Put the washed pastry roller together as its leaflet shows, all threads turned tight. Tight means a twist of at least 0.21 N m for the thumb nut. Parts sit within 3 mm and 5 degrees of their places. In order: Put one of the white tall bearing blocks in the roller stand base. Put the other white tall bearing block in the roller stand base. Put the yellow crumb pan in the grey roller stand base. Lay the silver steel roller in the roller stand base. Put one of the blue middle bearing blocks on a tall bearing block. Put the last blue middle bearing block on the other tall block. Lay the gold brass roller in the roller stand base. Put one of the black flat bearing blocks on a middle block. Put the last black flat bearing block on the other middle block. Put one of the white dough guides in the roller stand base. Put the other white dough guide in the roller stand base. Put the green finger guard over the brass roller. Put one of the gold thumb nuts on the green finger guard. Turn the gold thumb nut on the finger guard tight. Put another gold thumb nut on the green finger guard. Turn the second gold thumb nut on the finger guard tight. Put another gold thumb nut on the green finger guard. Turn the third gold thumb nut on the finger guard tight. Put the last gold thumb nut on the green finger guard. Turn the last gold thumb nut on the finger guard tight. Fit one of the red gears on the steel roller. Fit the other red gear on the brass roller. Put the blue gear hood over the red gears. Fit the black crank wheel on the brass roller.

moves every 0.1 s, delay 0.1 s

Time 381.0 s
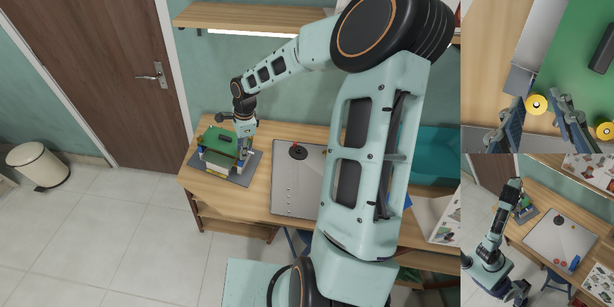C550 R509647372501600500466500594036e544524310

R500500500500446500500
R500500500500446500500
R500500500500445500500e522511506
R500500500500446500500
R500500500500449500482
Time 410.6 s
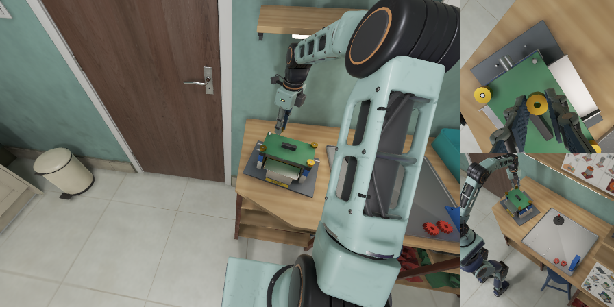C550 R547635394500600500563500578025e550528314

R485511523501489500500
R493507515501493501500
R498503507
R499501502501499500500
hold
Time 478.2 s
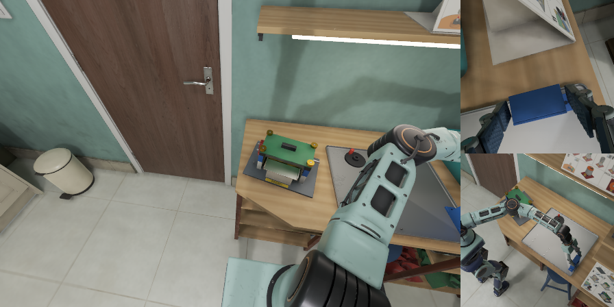C550 R714656318547588493486500401072e594586320

hold
hold
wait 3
R500498500
R500494500
R498484501
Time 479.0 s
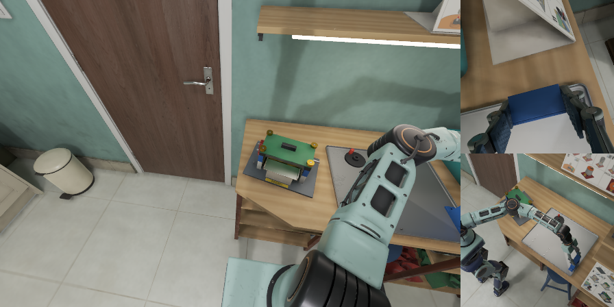C550 R714655318547588493486500401061e593586320

R495473502
R489463505500501500500
R482458507e482479510
R473456512500502501500e475478513
R466457514e468477515
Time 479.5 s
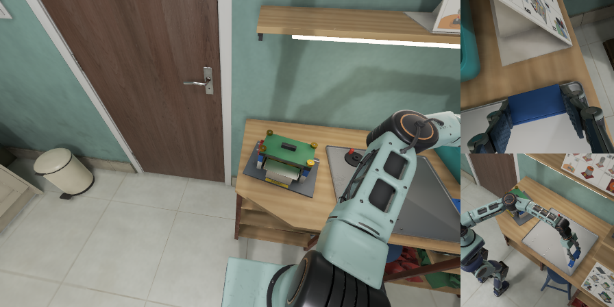C550 R709639320547588493485500401061e588576323

R460459516499502500500e463477517
R458464517499502500500e460481516
R455467519499502501500e459483514
R454470519499502501500e459486512
R453472520500502501500e457488510
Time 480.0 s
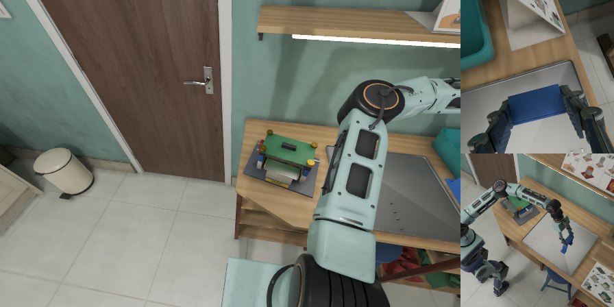C550 R688618329547588491482500402061e567565331

R452474520500502501500e458489507
R451475520499502501500e457490505
R450477521499502501500e458494504
R450478521e458496502
R449480521500502501500e459497500
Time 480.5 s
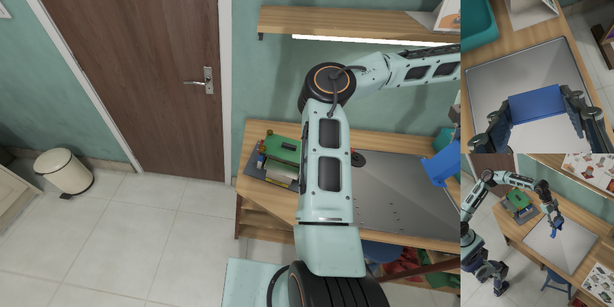C550 R661604340547588490479500402061e543559335

R448481522e460498499
R449482522499502500500e462500498
R449484522499502500500e464501496
R448485522499502501500e465502494
R447486522500502501500e467503494
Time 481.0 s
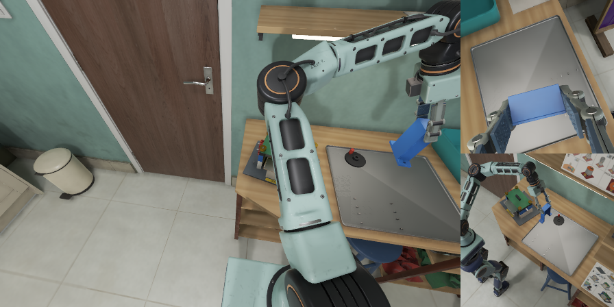C550 R633593351547588489476500403061e521558333

R447487522e469503493
R447489523499502500500e471504492
R447491523499502500500e474504492
R447492523e475505492
R446493523500502501500e477505492
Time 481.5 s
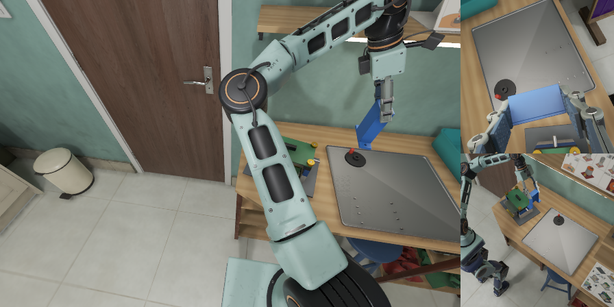C550 R604586363546588487473500404061e503560329

R446496523e480504492
R447499523500502501500e482505492
R446501523e483502491
R447503523500501500500e485496490
R447506523500502500500e486490487
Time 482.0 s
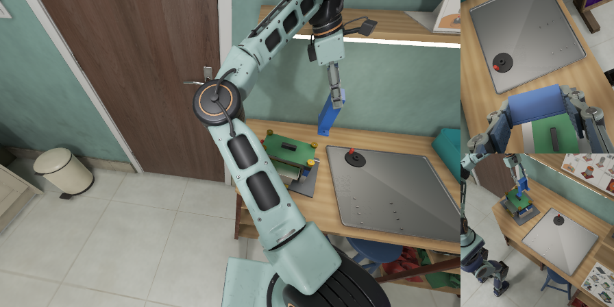C550 R574585375545588486470500405061e492562324

R446510522e489493490
R448514521500501501500e492496492
R449519521500501501500e494500496
R453524520500501501500e495505498
R455530518500502501500e497507500
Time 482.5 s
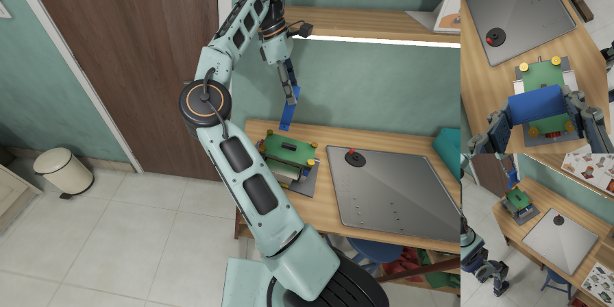C550 R545591387545588484467500405061e486560320

R461537516
R466543515501501501500
R474548512501502500500
R481553508
R489555504500501501500e490528499
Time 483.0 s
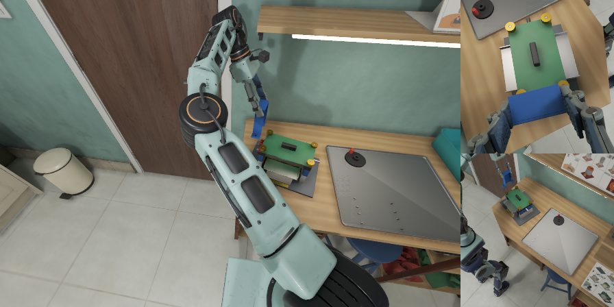C550 R525613395545588483464500407061e484569321

R495554501500502501500e491529498
R500551500
R503544499501501500500
R503530499
R502518498
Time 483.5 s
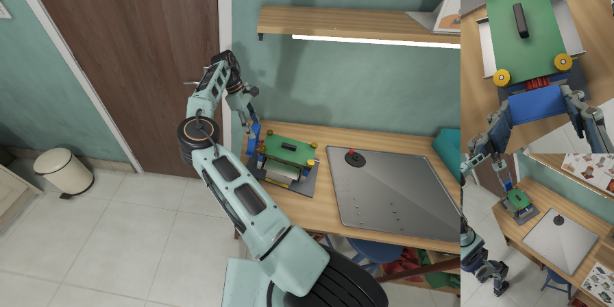C550 R522642396544588482462500408061e480583321

R501507499500500500500
hold
hold
R504500498
R508500497
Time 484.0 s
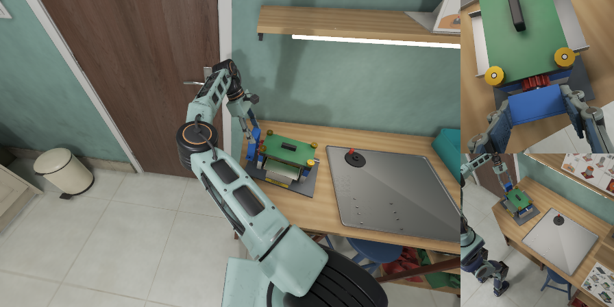C550 R523646396544588482462500408061e479585321

R511501495
R512503495
R508505497e498505498
R503506498e499506500
R501505499e499504499
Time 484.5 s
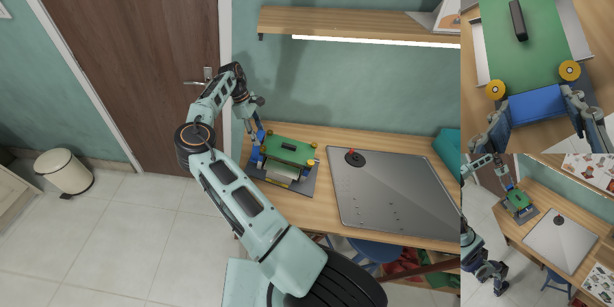C550 R528648394544588482462501408061e478585320

R500504500e500505501
R500504501e501502501
Re501501501
R500501500
hold
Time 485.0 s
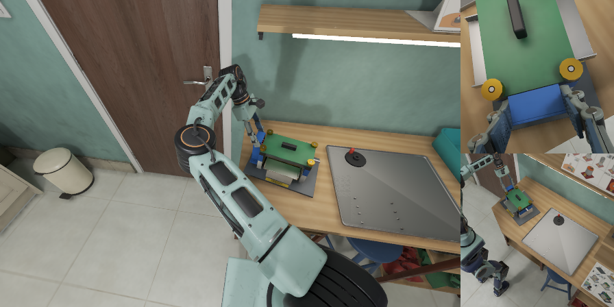C550 R528650394544588482462500408061e478587320

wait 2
R500501500
R500503500
R500505500
R500506500
R500506500
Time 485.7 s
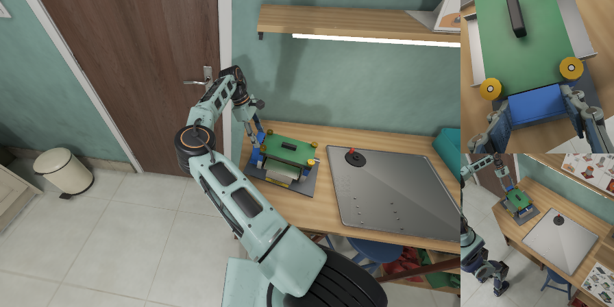C550 R528651394544588482462500408061e478587320

R500504500
hold
hold
R500501500500500500510
R500501500500500500509
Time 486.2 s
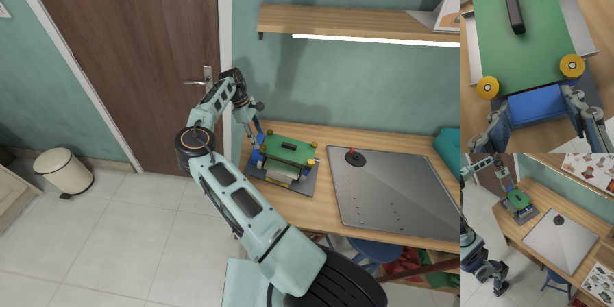C550 R528653394544588482462501408061e478588320

hold
hold
R500498499
R500496500
R500489500
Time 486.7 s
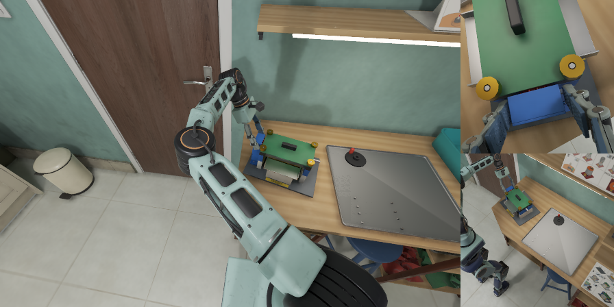C550 R528652393544588482462501408070e478588320

R501479500501501500500
R505470500503502502500
R511462500505502504500
R522461499508504506472e501473496
R534467498511505507500e503473497
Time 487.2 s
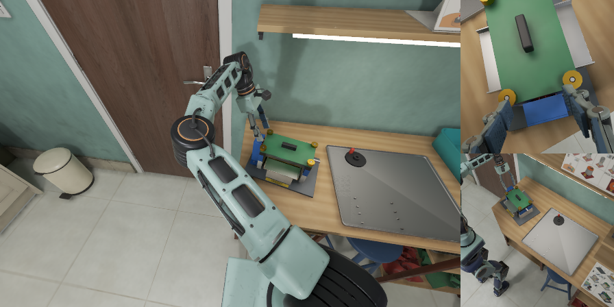C550 R532637394540591486459504409070e478580319

R545476498513506509500e509474501
R551487498513507509500e515477505
R555496498512507509500e521479509
R555502498512506510500e527481512
R557506497513507510500e533483515
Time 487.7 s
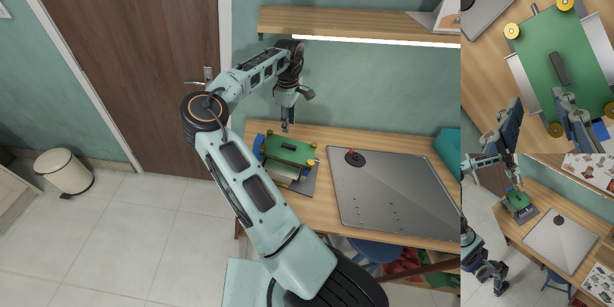C550 R558629393522597505446517417042e484566321

R556509497512507510500e538485516
R555510498512507511500e545487517
R555512498512507511500e550490516
R555514497511506511500e555494515
R556516497511507512500e561498514
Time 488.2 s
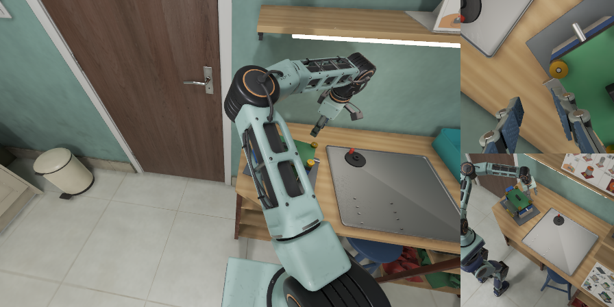C550 R589635391503597525432520429042e507558330

R556517498511507512500e566502511
R554518499511506512500e567507507
R554520498511506513500e571514503
R554522498511506514500e574519497
R553523498510506514500e574523490
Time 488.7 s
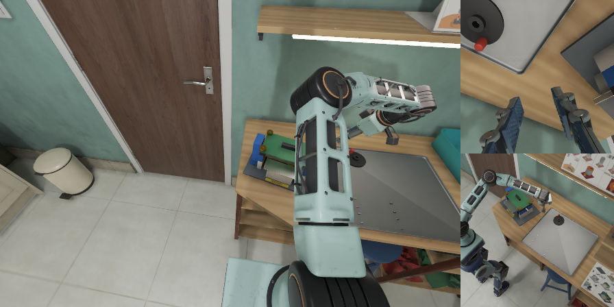C550 R620645390484588544420514442042e544561335

R551525498509506513500e572530485
R547527498509506513500e567534479
R539527498508505512500e560537476
R529522498507504509500
R517516500505503506500
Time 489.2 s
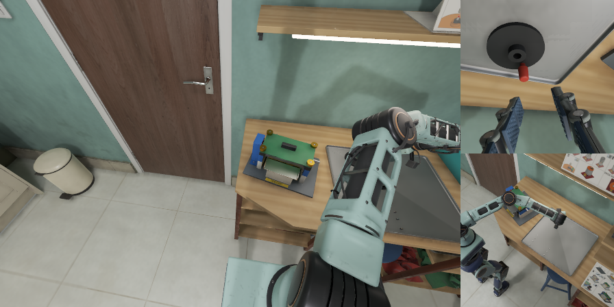C550 R645659389469575558413502451042e583578326

R507510501
R502505501501501501500
hold
R500500500500500500500
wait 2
R499504500
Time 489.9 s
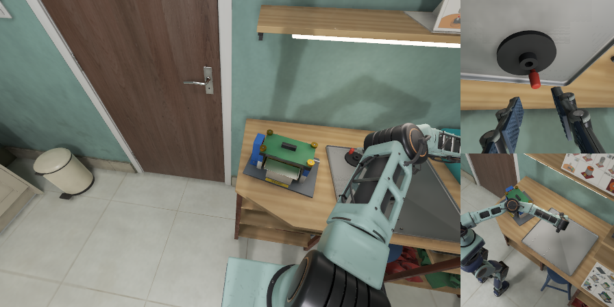C550 R648663389467571562412500453042e591585321

R499508501
R500515501500499500500
R501519501
R501521501
R500520501
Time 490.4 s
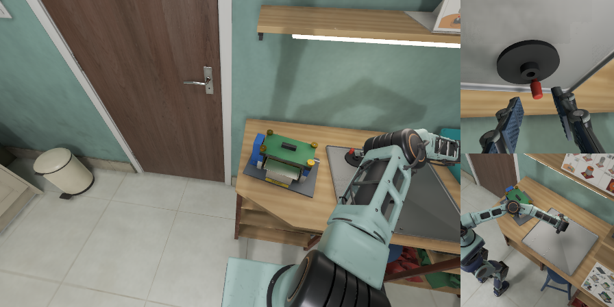C550 R648669389466571561412499452042e593589320

R500518500
R500514500
R500510500
R500505500
R500502500
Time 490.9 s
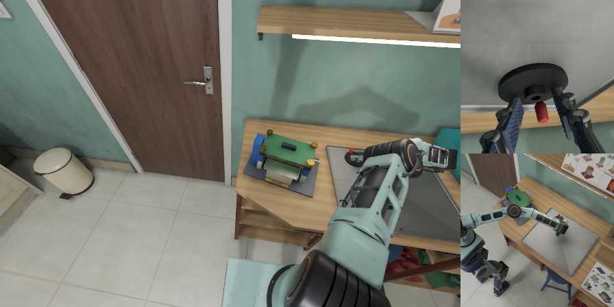C550 R648677389466571561412499452042e595595319

hold
R500501500500500500475
hold
hold
hold
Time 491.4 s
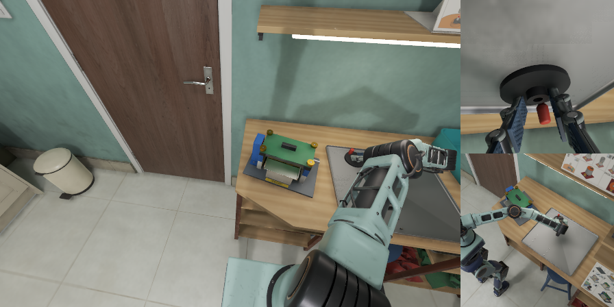C550 R648678390466571562412500452028e595595319

hold
hold
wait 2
R500498500500499500500e497503501
R499495500500498499500e499500502
R498489500502495497500e498495502
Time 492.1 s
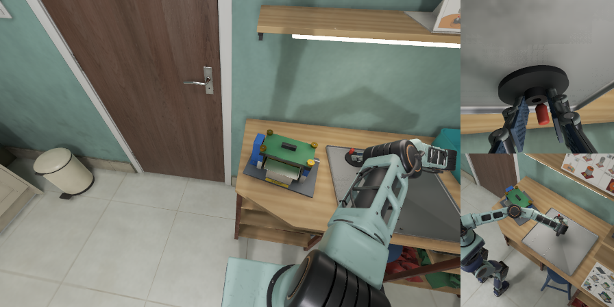C550 R648678389466571561412500452027e594595319

R498485499503491494500e497492502
R497483498505486490500
R495483496507482488500
R493485494507480487500
R492487494507478486500
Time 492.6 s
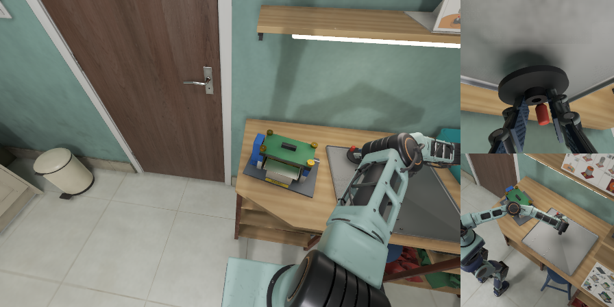C550 R646670388464572560426516435027e593591320

R491488494508478486500
R490488493509477486500
R489489492509477487500e492495505
R488489493509478487500
R488491492509478487500
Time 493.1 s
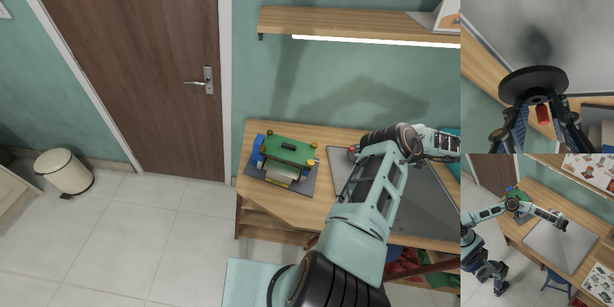C550 R641664385459573555466543417027e589586323

R488490492510477487500
R488491492510477488500
R488491492510478488500
R488491492510478488500
R488491491510477488500e493496504
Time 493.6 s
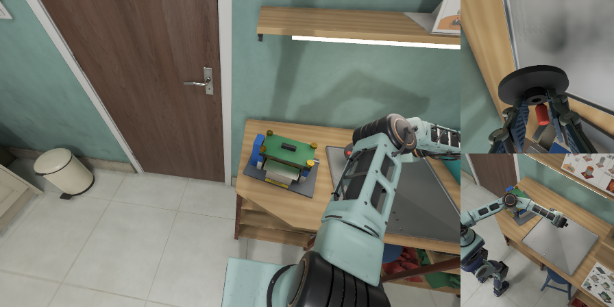C550 R635659380454573550513562422027e585582326

R488492492510477489500
R487493492511478490500e495490501
R487492492511478490500e496486500
R486492492512477490500e498483498
R486493492512477490500e495485499
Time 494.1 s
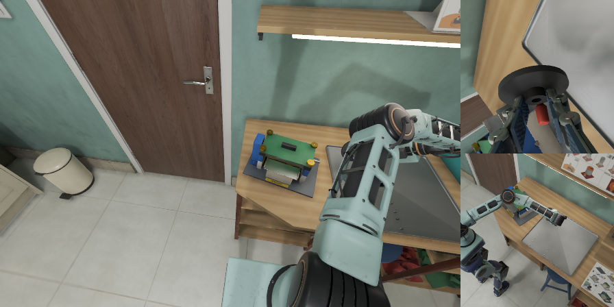C550 R628654376450574545555568451027e581576327

R487493491512477490500e494488500
R486493492512477490500e496484498
R486494492512478491500e495483497
R487494492513478491500e494490500
R486495492514477491500e495491500
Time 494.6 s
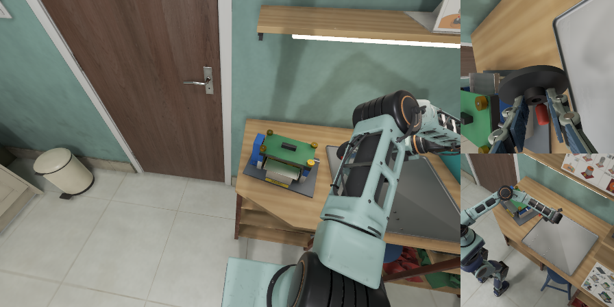C550 R621650371445574540579561496027e578567327

R485495492513477492500e497485496
R485495492514478492500e497485496
R485496492514478492500
R485496494514478493500
R485497494514477493500
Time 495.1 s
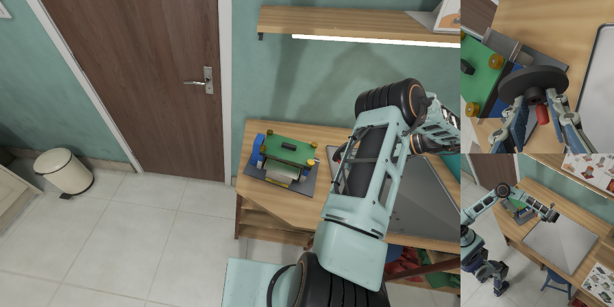C550 R613648367441573535579542545027e575560326

R485499493514478493500
R484500495515478493500e493495502
R484501496515479494500e493498503
R486503498514481495500
R489504499512483496500e500496498
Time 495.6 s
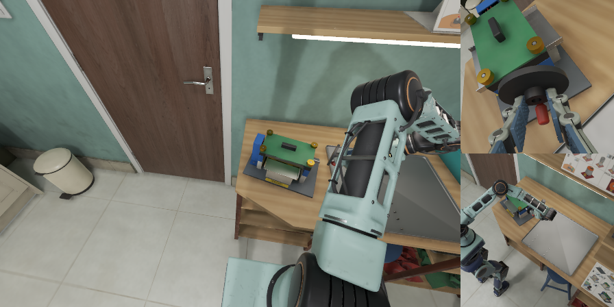C550 R604647364437572529555515582027e571557326

R492503500509488497500e503494496
R496502500505493498500e503495496
Re502497497
R500500500501499500500
hold
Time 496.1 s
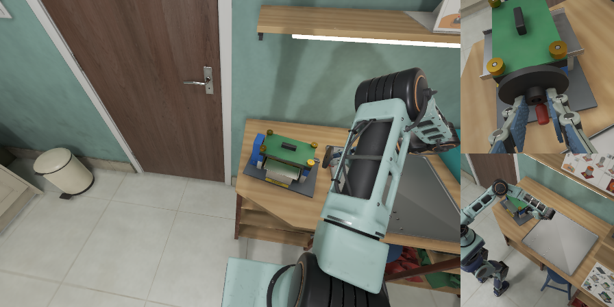C550 R600649363435571527538500592027e572555325

hold
R499504500
R499510499
R498517499500501500500
R497521499
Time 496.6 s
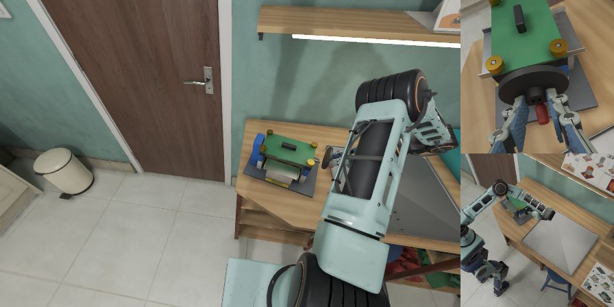C550 R600651363434571527538500593027e573556325

R495516500500501499500
R494509501
R493503502
R494501503
R496500502
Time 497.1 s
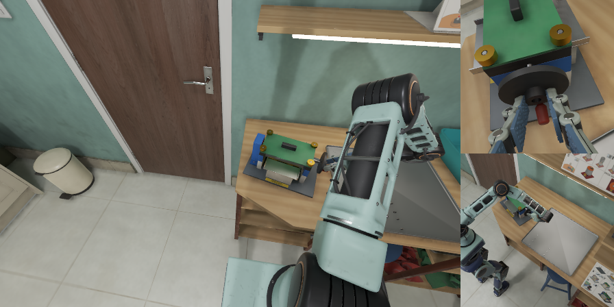C550 R597658363435571528539500592027e572558326

R497500501
hold
hold
hold
R499499500
R497499501
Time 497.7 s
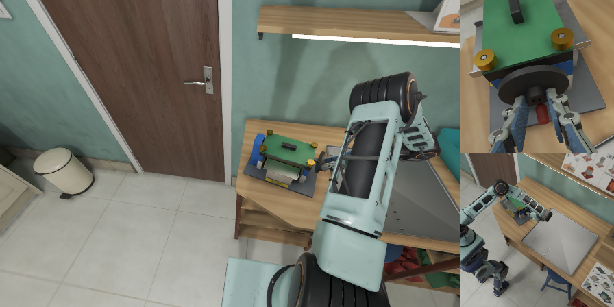C550 R596658364435571528539500592027e571558327

R495500502e495501503
R494500503
R493500503
R493500503
R493500503
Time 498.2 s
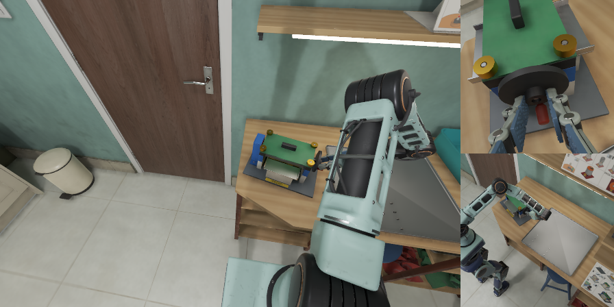C550 R593658365435571528539500592027e569557328

R494500502
R496500502
R497500501
hold
hold
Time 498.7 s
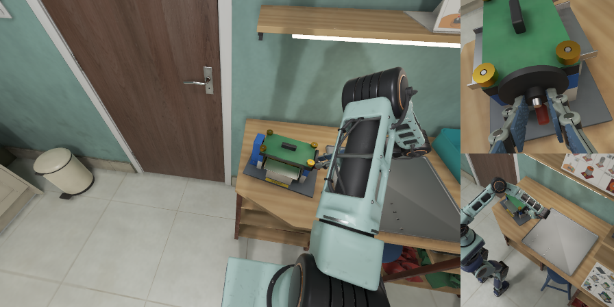C550 R590658366435571528539500592027e567557328

hold
R500500500500500500510
hold
hold
hold
R501500500
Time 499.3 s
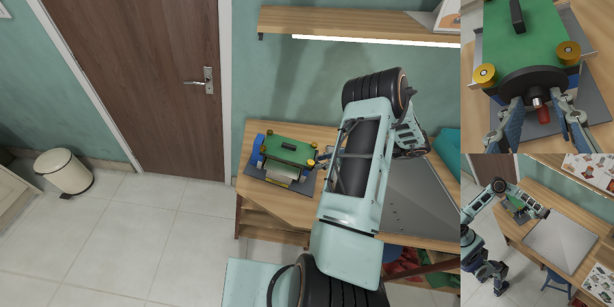C550 R590658366435571528539499592037e567557328

R502498499
R504495498
R508490497
R511484496
R514479494
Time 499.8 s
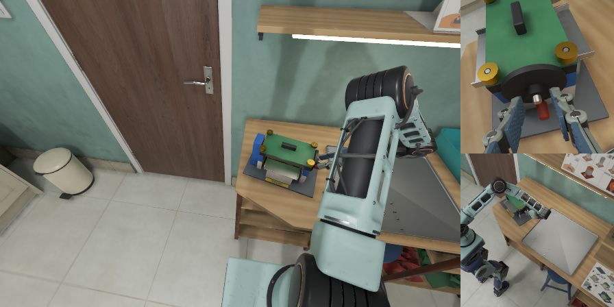C550 R593655365435571528539500592037e568555327

R516474492e506491493
R518470492e506492493
R517471493
R516474493
R512479495e510489489
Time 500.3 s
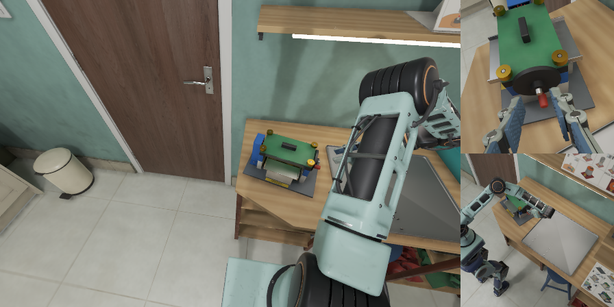C550 R602640361436571528539499592037e571550323

R507487497e509491490
R504493499e506494493
Re503498497
hold
R500500500
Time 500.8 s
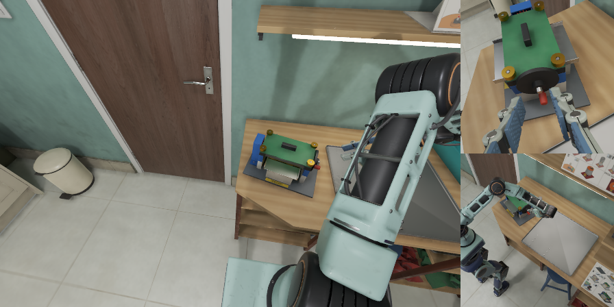C550 R605635360435571528539500592037e574546319

hold
hold
hold
hold
hold
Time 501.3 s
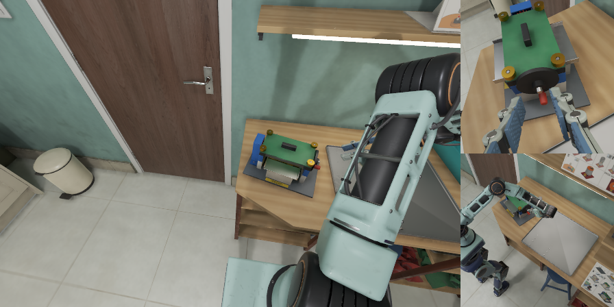C550 R605635360435571528539500592037e574546319

hold
hold
hold
hold
hold
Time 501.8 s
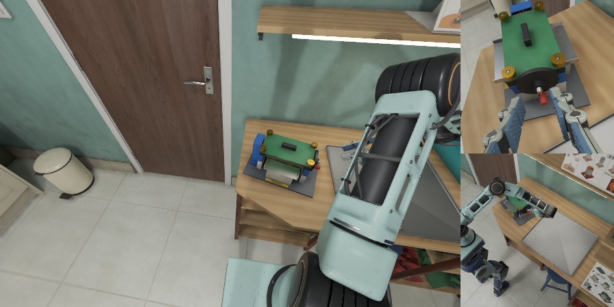C550 R605635360435571528539500592037e574546319

done
